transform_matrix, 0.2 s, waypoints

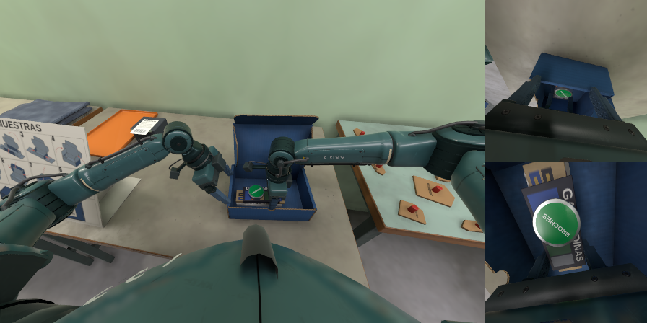R 408 -72 19, 1 0 -100, 100 4 1, 56. L 397 72 88, 2 -48 -87, 100 4 0, 94. Base. Head 4 46. Camera 108 6 498, 69 5 -72, 7 -100 0
right matrix: -0.042 0.999 0.009 0.408 0.999 0.042 -0.003 -0.072 -0.003 0.009 -1.000 0.019; gripper: 0.056
left matrix: -0.032 0.999 0.019 0.397 0.874 0.037 -0.484 0.072 -0.484 0.001 -0.875 0.088; gripper: 0.094
base: 0.000 0.000 0.000
head: 0.069 0.804

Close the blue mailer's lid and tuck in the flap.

right matrix: -0.041 0.999 0.004 0.410 0.999 0.041 0.000 -0.076 0.000 0.004 -1.000 0.019; gripper: 0.049
left matrix: -0.021 0.999 0.024 0.397 0.879 0.030 -0.476 0.072 -0.477 0.011 -0.879 0.076
head: 0.084 0.804
